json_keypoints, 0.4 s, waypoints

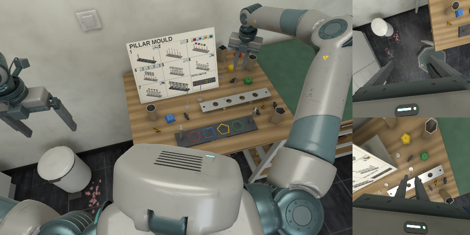R 722 -367 159, 0 0 -100, -50 -87 0, 24. L 402 359 329, 0 0 -100, 0 -100 0, 128. Base. Camera 3 -10 897, 55 -3 -83, -13 -99 -5
{"right": {"points": [722.6, -367.1, 279.1, 733.3, -348.1, 159.1, 711.3, -386.2, 159.1]}, "left": {"points": [402.5, 358.5, 449.4, 402.3, 284.6, 329.4, 402.1, 432.6, 329.5]}, "base": [0.0, 0.0, 0.000]}

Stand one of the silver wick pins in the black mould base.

{"right": {"points": [723.4, -367.0, 242.7, 734.1, -348.0, 122.7, 712.1, -386.1, 122.7]}, "left": {"points": [402.5, 358.6, 449.4, 402.4, 284.7, 329.3, 402.2, 432.7, 329.4]}}
